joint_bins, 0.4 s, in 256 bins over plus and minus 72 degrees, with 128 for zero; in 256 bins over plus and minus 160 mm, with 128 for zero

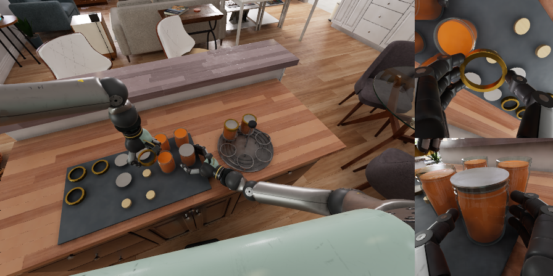R joints 18 36 -73 89 22 9 127, 533 -10 53, 69 71 -13, 71 -70 0, 78, tips 0 -49 145, 23 47 147, 0 47 146, -23 47 147. L joints 95 31 -111 100 -71 2 113, 514 156 147, -1 0 -100, -71 71 1, 65, tips 0 41 145, 23 -36 146, 0 -42 147, -23 -35 146. Torso joints 930. Base. Camera 128 -15 738, 58 -12 -80, -19 -98 0

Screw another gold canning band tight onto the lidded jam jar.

128 127 128 126 128 129 128 158 128 128 128 128 128 128 128 128 128 128 128 128 124 99 131 107 127 131 197 102 128 128 128 128 128 128 128 128 128 128 128 128 131 128 128 128
